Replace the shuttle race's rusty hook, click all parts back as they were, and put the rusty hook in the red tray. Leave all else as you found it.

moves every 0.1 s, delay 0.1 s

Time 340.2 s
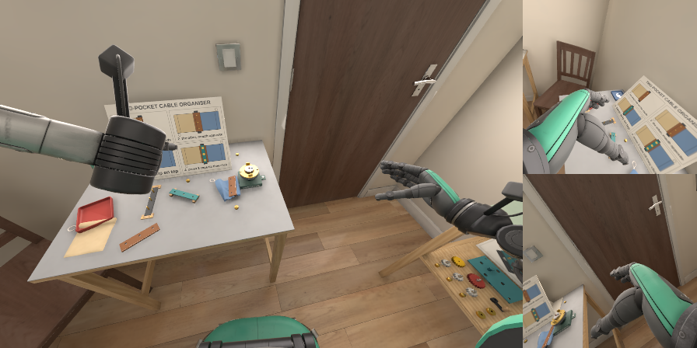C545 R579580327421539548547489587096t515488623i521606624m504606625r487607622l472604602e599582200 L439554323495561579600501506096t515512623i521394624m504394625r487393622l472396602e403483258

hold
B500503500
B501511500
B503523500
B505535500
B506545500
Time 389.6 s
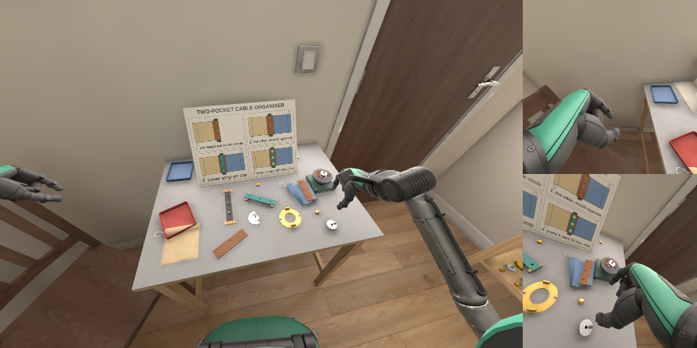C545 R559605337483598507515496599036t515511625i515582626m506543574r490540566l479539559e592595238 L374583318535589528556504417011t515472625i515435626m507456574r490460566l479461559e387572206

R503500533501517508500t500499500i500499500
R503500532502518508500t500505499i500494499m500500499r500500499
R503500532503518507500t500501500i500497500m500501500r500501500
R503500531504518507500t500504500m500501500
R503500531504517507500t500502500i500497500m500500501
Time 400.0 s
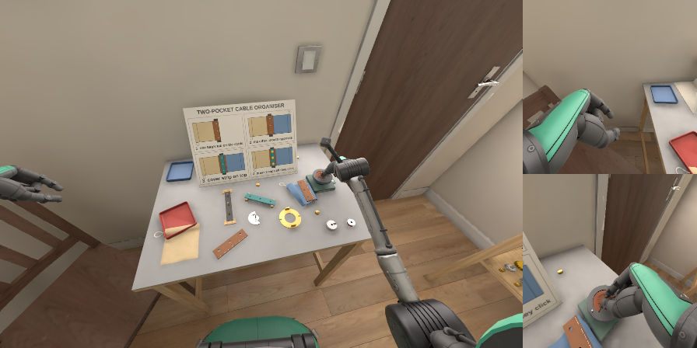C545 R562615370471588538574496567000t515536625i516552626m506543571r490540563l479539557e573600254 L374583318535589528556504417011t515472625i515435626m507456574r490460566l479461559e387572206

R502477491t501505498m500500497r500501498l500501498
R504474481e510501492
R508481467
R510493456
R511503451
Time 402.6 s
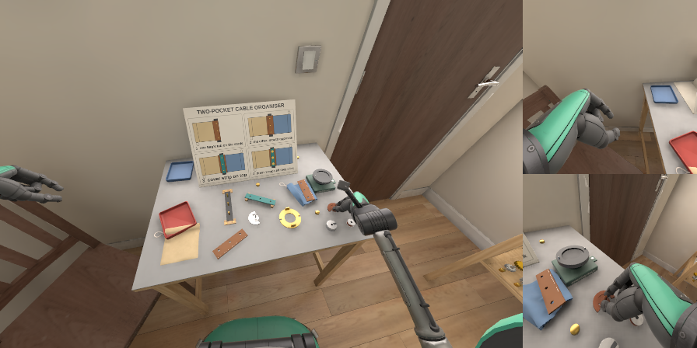C545 R569628339471588538574496567007t515530624i516558627m506543569r490541562l478540556e578601221 L374583318535589528556504417011t515472625i515435626m507456574r490460566l479461559e387572206

Rt500501500m500500502r500500502l501499503
Rm500500502r500500502l500500502
Rr500500502
R500494500l500500501
R500483500
R498472500500496499500
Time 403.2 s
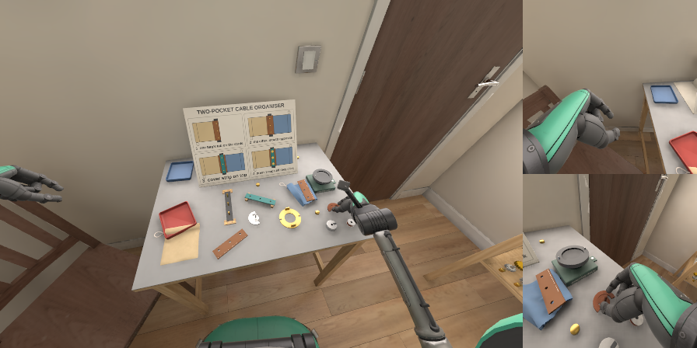C545 R569627339471588538574496567010t515529624i515564626m506543574r490540566l478539560e578601222 L374583318535589528556504417011t515472625i515435626m507456574r490460566l479461559e387572206

R493465499500490499500
R486468499500485500500
R477476498500482500500
R469487497500480500500
R463494495500480500500e515494506
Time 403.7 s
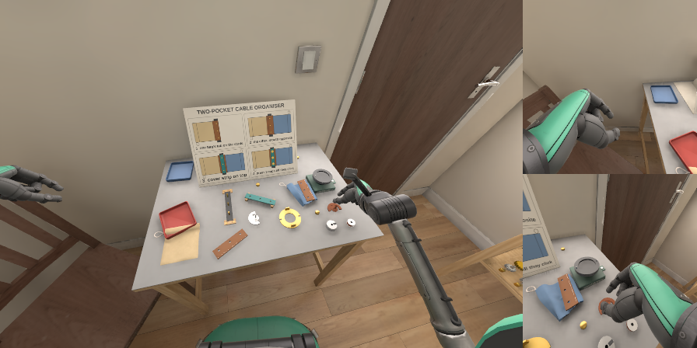C545 R561613338464588531558496581010t515529624i515564626m506543574r490540566l479539560e585599225 L374583318535589528555504417011t515472625i515435626m507456574r490460566l479461559e387572206

R461498495500480500500e513495507
R461500495500480500500
R462500496500480500500
R461500496500480500500
R461499496500480500500
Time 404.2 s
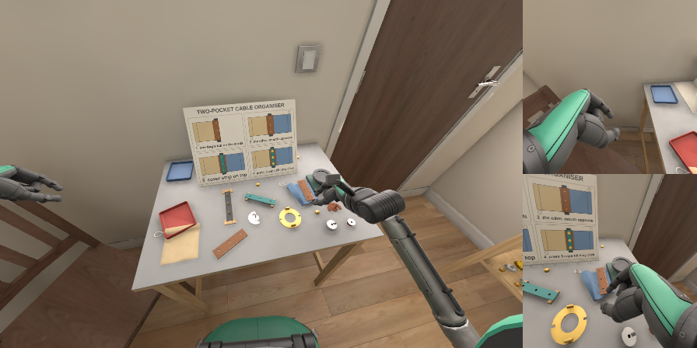C545 R541612335457589516527495596010t515529624i515564626m506543574r490540566l479539560e590597230 L374582318535589528556504417011t515472625i515435626m507456574r490460566l479461559e387572206

R461499495499480501500
R461499495500480501500
R462500496500480500500
R462500496500480500500
R461499496500480500500
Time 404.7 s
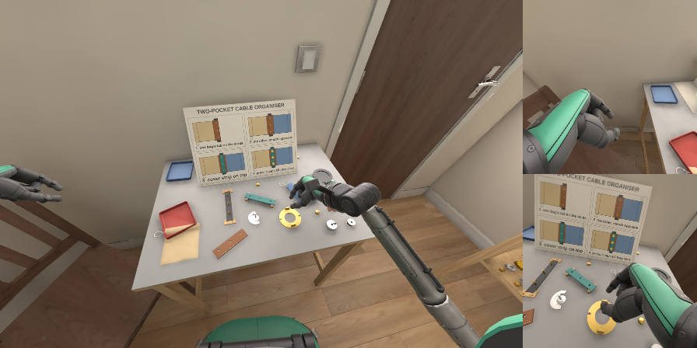C545 R522612332454589500492496600010t515529624i515564626m506543574r490540566l479539560e590596241 L374582318535589528556505417011t515472625i515435626m507456574r490460566l479461559e387572206

R461499495500480500500
R461499495500481500500
R462502496500481501500
R464505496500480501500
R471512497500481500500
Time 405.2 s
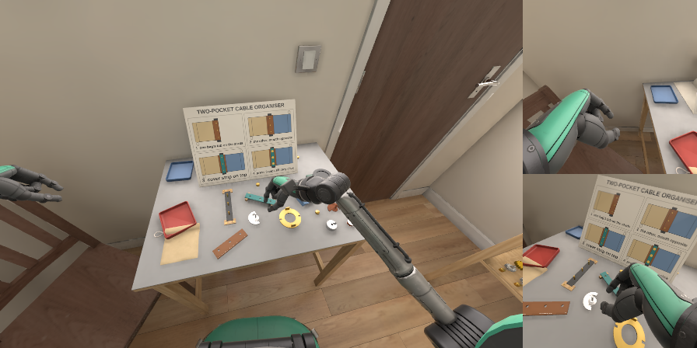C545 R502613329457589484459496591010t515529624i515564626m506543574r490540566l479539560e585596253 L374582318535589528556505417011t515472625i515435626m507456574r490460566l479461559e387572206

R480521498501484500500
R490521499501490500500
R497512500
R500502500500499500500
hold
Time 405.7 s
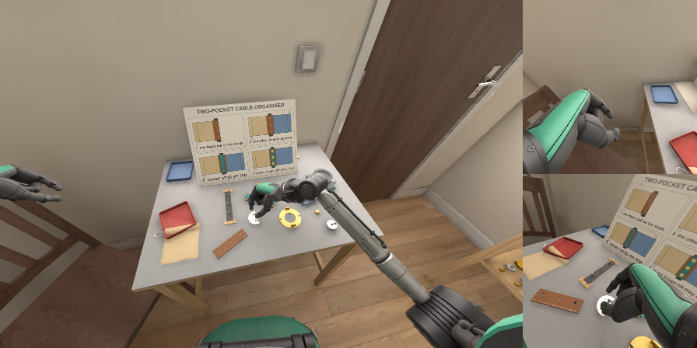C545 R495620328461589477442496581010t515529624i515564626m506543574r490540566l479539560e582596256 L374582318535589528556504417011t515472625i515435626m507456574r490460566l479461559e387572206

hold
R500502502500497500500
R501505505500493500500
R502508506500490501500
R502511506500490501500
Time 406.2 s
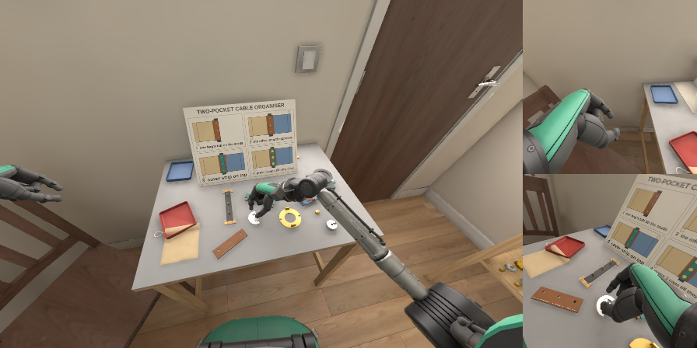C545 R496621329463589474436496577010t515529624i515564626m506543574r490540566l479539560e582595259 L374582318535589528556504417011t515472625i515435626m507456574r490460566l479461559e387572206

R501516504500494500500
R501517502
R501511500
R500504499500500500500
R500500500
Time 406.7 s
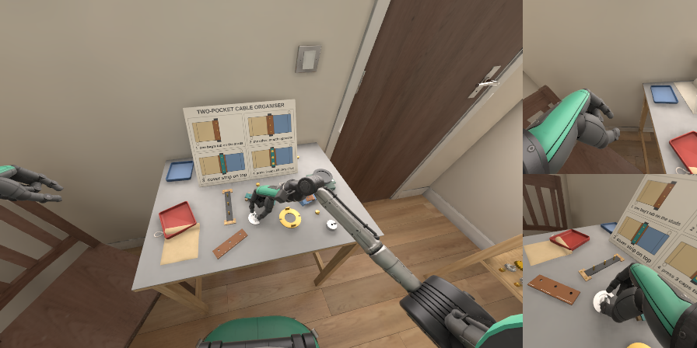C545 R496627330464589471431496572010t515529624i515564626m506543574r490540566l479539560e581595260 L374582318535589528556504417011t515472625i515435626m507456574r490460566l479461559e387572206

hold
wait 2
Rt500503500i500496500
Rt500505500i501494500
Ri501493500
Rt500504500i501493500
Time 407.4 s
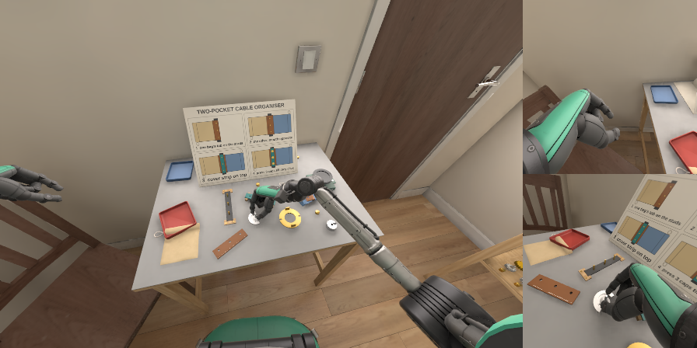C545 R496628330464589471431496572003t515533624i516559626m506543574r490540566l479539560e581595260 L374582318535589528556504417011t515472625i515435626m507456574r490460566l479461559e387572206

Rt500504500i501494500
Rt500504500i501494499
Rt500504500
Rt500502499i500496499
Rt501504498i501494498m500500498r500500498l500500498
R500497499t501505498i501493498m500500497r500500497
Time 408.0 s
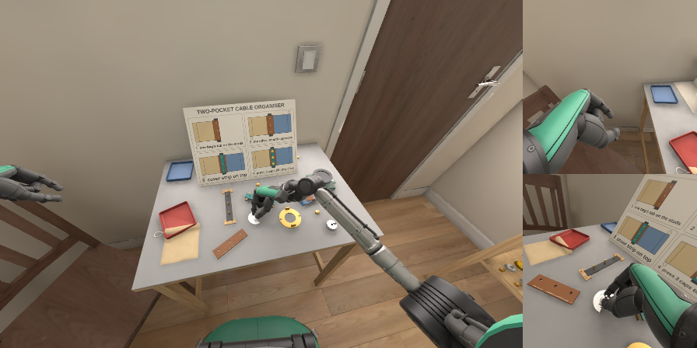C545 R496628330464589471431496572000t515536624i516553626m506543574r490540566l479539559e581595260 L374582318535589528556504417011t515472625i515435626m507456574r490460566l479461559e387572206

R500495500m500500497l501500497
R500491500t500505499m500500497r500500497
R500488500
R500486500i501495499m500500498r499501498l500501498
R500487500
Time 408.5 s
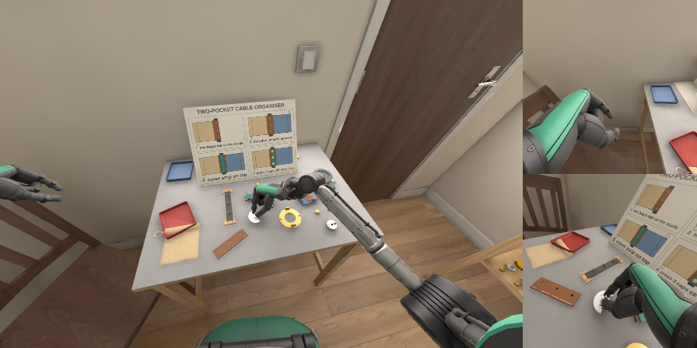C545 R496623330465589472431496572000t515536624i517553626m506543569r490540562l479539556e581594261 L374582318535589528556504417011t515472625i515435626m507456574r490460566l479461559e387572206

R501492500
hold
R500499500
hold
hold
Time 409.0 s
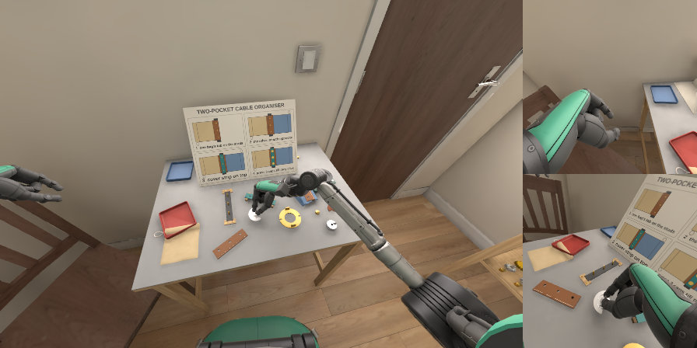C545 R496621330465589471431496572000t514535625i517551626m506543569r490541561l479540555e581594261 L374582318535589528556504417011t515472625i515435626m507456574r490460566l479461559e387572206

hold
R501486500500504500500t502506499i500497499
R502472501500509500500
R507464503500515500500
R512465505499518499500
R518470508499519499500
